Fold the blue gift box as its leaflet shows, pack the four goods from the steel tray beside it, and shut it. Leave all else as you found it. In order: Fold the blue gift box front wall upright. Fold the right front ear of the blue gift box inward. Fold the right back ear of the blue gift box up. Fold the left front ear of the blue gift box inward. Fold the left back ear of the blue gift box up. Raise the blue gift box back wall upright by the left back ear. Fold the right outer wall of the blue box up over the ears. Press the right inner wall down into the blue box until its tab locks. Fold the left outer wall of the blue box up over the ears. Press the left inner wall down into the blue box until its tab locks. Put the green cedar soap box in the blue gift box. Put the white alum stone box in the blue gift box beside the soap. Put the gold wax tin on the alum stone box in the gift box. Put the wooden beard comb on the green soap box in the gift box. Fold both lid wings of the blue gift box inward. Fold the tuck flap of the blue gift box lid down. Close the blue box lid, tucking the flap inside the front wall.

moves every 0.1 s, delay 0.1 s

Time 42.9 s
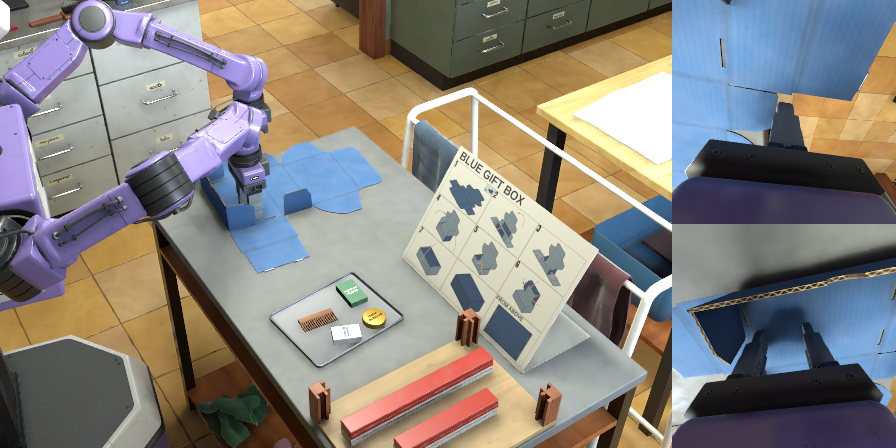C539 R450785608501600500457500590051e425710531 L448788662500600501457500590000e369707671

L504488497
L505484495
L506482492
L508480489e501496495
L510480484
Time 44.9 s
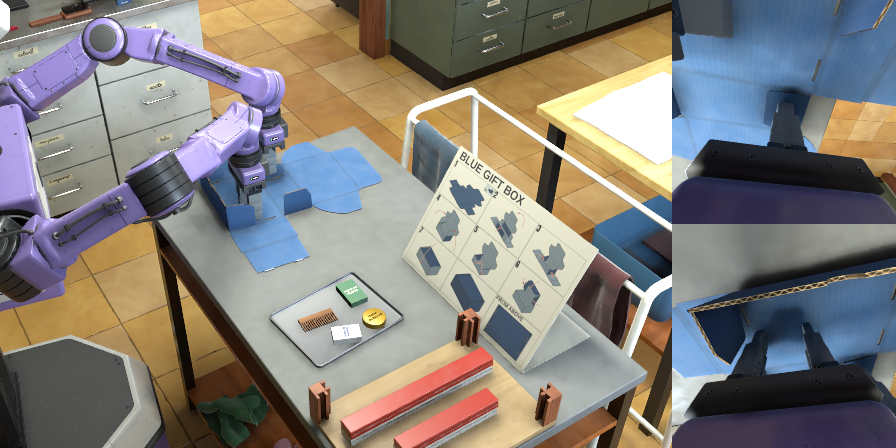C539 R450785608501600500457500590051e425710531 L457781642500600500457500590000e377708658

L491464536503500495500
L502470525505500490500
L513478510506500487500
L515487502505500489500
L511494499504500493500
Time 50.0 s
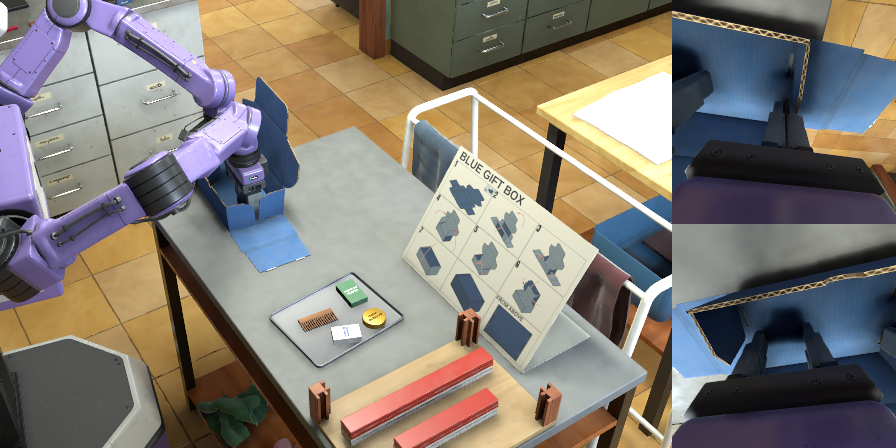C539 R449785608501600501455500589051e425710531 L438782640510599504456501590006e362694665

hold
hold
R500500502499502501497e500500500 L503520500499501504507
R499478505e495491500 L503523500
R498456507500502501497e490482501 L504526500
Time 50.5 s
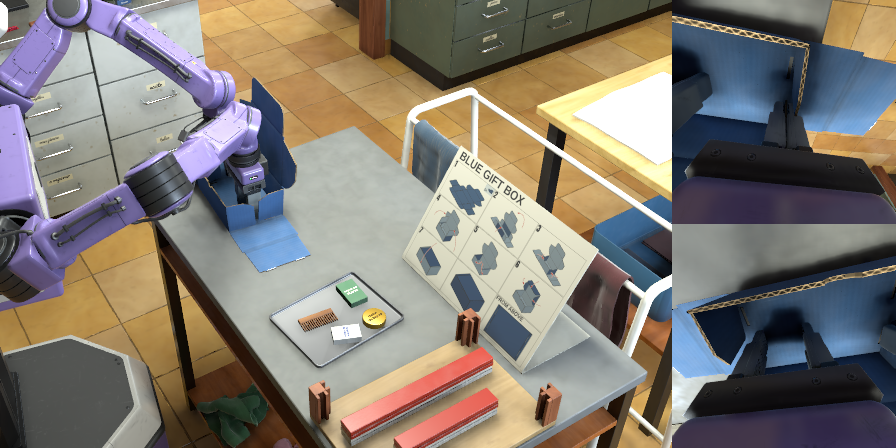C539 R449785608500600500456500590048e425710531 L438784639508600504456500590007e363695665

R499436506500501500497e486475500 L503521500
R503438495 L501520501
R512452480500500501497
R522472461
R529488448500500501497e502497455
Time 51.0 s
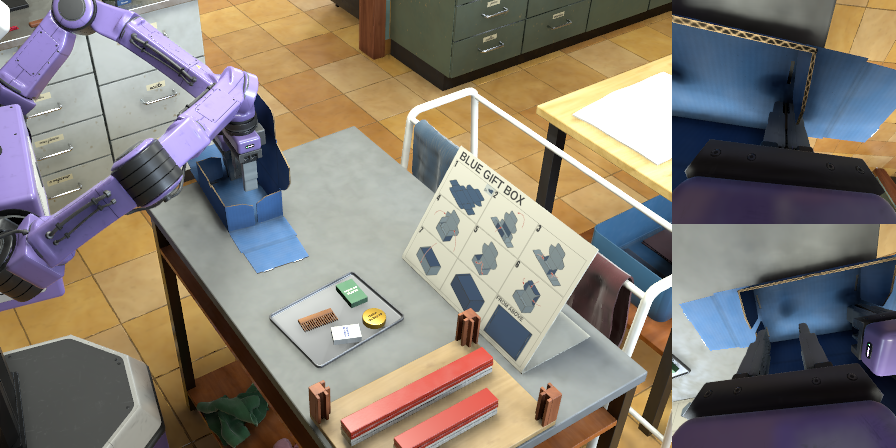C539 R450763604500600500457500590042e421702526 L438785639507600503456500590007e364696665

R532500440e504504450
R533508437499500501497e504509448
R532513435e503512448
R531517435499500501497e501514450
R530522436e499517452
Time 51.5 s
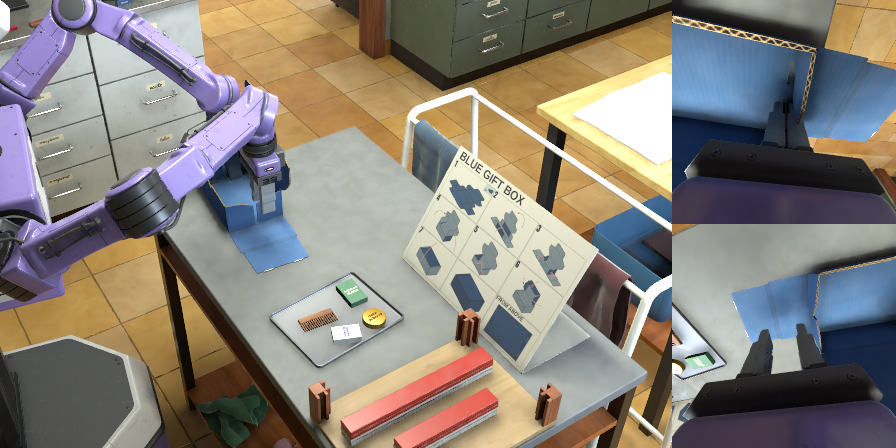C539 R462764579500600500457500590033e422705506 L438785639507600503456500590007e364696665

R528528439499500500497e498519455
R523540451e500523464
R517549465499500500497
R510542480
R506527491500500501497
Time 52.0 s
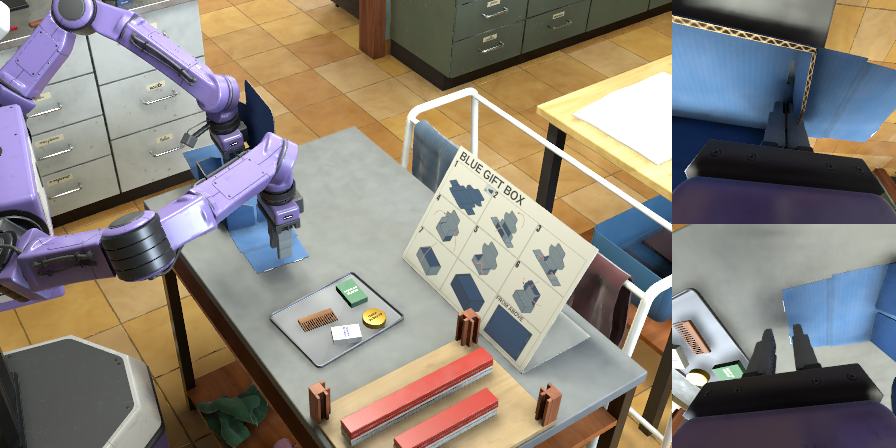C539 R469778561500600500457500590027e422713493 L438785639507600503456500590007e364696665

hold
R503505500500500500497 L501519501
R503503501
R503503501499500500497
hold
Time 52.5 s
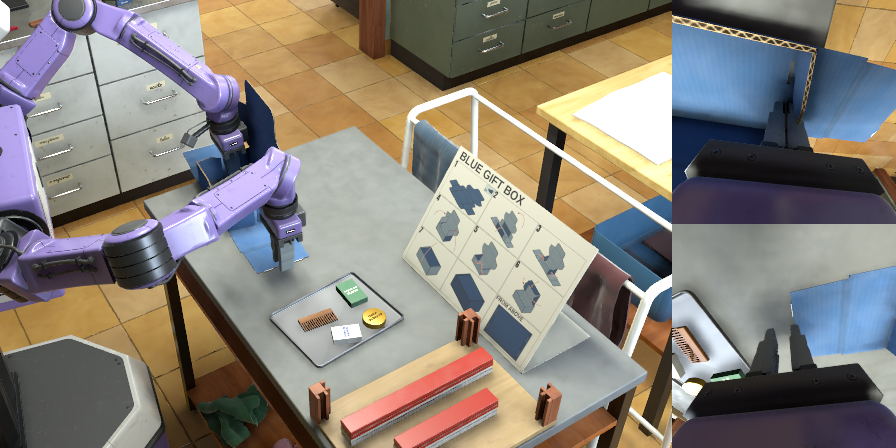C539 R470781560500600500457500590018e422714492 L438785639507600503456500590007e364696665

R503503501500500501497
hold
R502502501500500501497
hold
R502502502500500500497
